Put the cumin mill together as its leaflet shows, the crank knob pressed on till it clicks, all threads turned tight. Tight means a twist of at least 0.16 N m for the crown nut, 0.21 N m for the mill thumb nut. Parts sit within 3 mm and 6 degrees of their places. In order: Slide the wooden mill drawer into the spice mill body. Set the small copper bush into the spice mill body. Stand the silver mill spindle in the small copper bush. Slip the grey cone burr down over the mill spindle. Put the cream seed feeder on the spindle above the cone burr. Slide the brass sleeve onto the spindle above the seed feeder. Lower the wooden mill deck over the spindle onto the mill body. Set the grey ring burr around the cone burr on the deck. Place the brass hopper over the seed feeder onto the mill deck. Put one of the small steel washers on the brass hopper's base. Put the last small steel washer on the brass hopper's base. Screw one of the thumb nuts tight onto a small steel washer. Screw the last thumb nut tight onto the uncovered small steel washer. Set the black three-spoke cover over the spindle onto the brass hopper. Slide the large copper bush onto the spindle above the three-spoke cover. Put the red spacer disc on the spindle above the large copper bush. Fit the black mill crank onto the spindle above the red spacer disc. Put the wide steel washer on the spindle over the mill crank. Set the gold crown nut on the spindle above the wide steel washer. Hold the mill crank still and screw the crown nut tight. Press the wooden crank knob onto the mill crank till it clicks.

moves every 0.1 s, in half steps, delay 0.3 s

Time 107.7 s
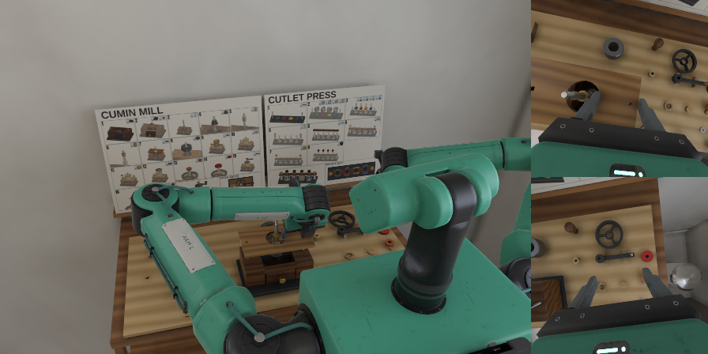C533 R582694502490594533596500528084e672618454 L522694473488587548597500523070e440636423

L499510497
L499510497
L499508497
L499508497
L500510496
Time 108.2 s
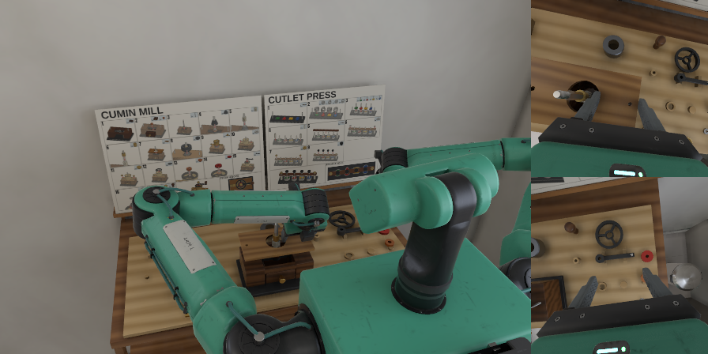C533 R582694502490594533596500528084e672618454 L522698474488587548597500523070e440638423

L500510496
L499508497
L499508497
L497510497
L499510497
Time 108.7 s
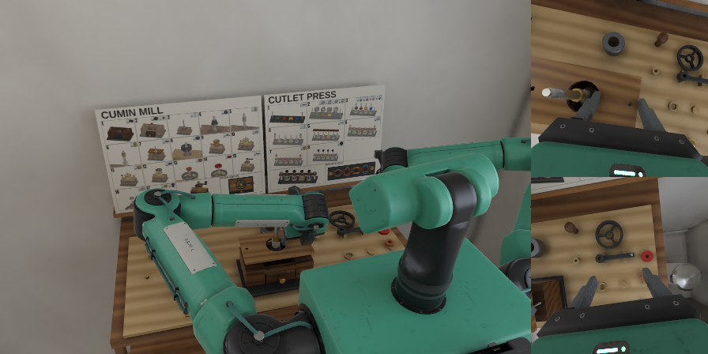C533 R582694502490594533596500528084e672618454 L522700473489587548597500523070e440640424

L499510497
L499506497
hold
hold
L501498498502500501510
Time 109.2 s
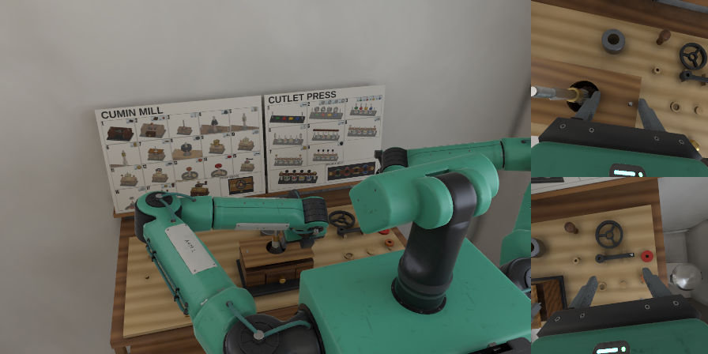C533 R582694502490594533596500528084e672618454 L522704473488587548597500523070e440642424

L504498500
L503498497500500500500
L500496496
L500482489
R494498498 L503466482
R479498498 L504450478e497470497
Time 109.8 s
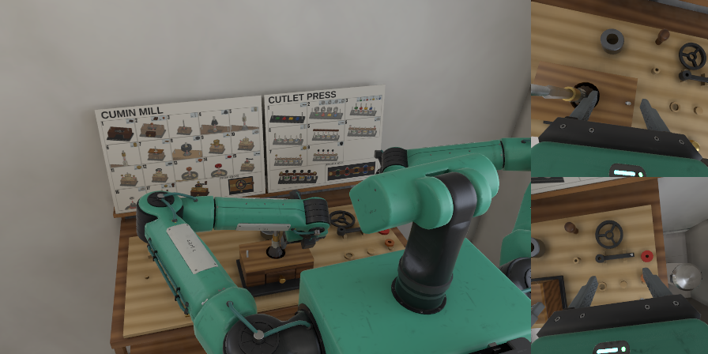C533 R582694502490594533596500528084e672618454 L523704474488587549597500523080e441642424

R459502501502500501500 L504440480e501460496
R431512505506500502500 L501422487
R411522508508500501500 L497408492
R399524510508500501500 L489396496498506499500
R398524510507500503500e400506543 L474406494498514499500
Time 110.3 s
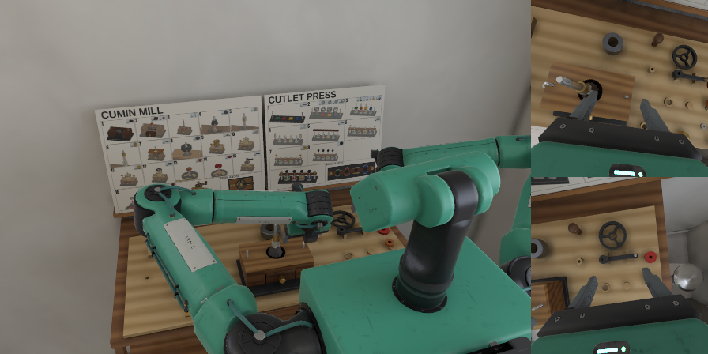C533 R576695503490593534596500528084e665617459 L524692469488587549597500523080e440633423

R399524510507500503500e400508536 L447440488494530498500
R400524508507500503500e404514531 L422480480492544499528
R398526510509500504500e399520527 L407516479492550499500
R399524510509500504500 L408536477492552499500
R401524511507500503500 L410544478491552501500
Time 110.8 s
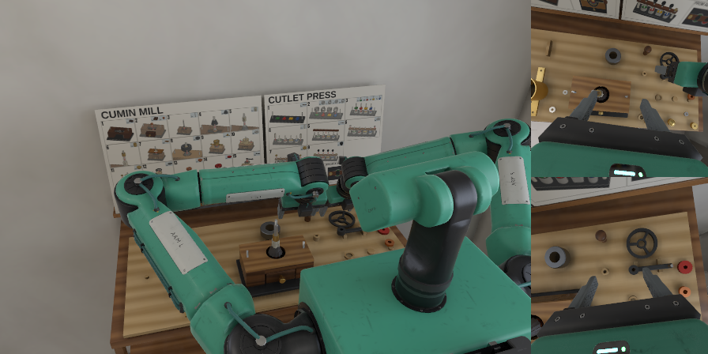C533 R550702506489591540596500528084e639619470 L516671468496588547600500507081e427627411

R403524512507500503500 L414542477490552503500
R406526511507498503500 L414542477490552503500e447536411
R406524511509498504500 L412544477492552503500e459528418
R413520509507500503500 L411544476492552503500
R426518508506500502500e423526494 L411544476493552506500
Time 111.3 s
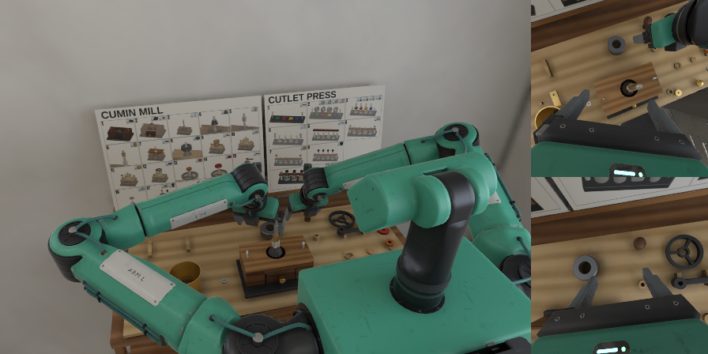C533 R523709510487588546596500528084e614626474 L492681463516591537592500461108e407639386

R450514506506500502500e445518493 L411540476493552506500
R475512503 L412540477493552506500
R493506502 L412542477495552507500
L412542477495550507500
R503498499 L418538479497546507500
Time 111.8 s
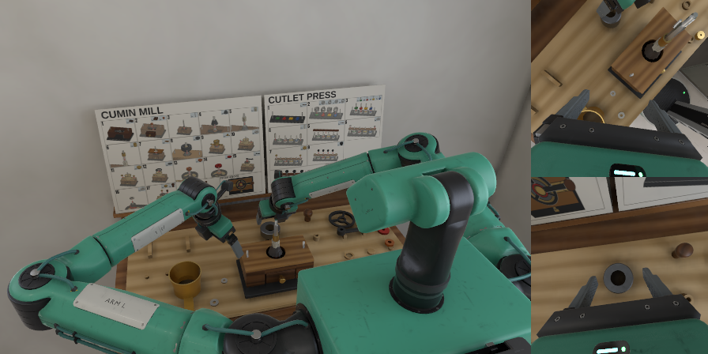C533 R504715512486585550596500528084e598631473 L469692457525594523567500426108e401644370

L427532482497540507500
L451526487498528506500
L473518492499516504500
L491508496
L499500497
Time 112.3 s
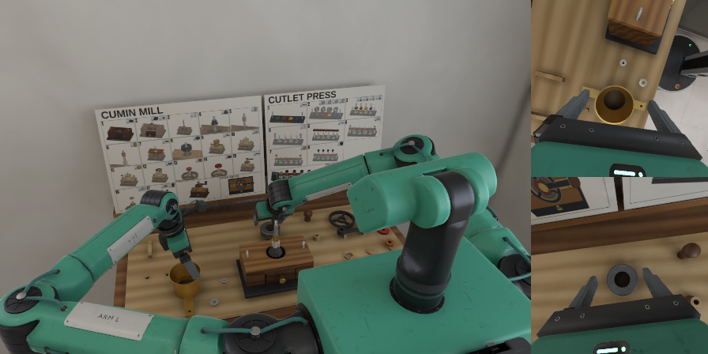C533 R503716513485585551596500528084e596632473 L446703452526596508530500405108e399648361

L503498499
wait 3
R504498500 L504498500
R506498500 L506498500
hold
hold
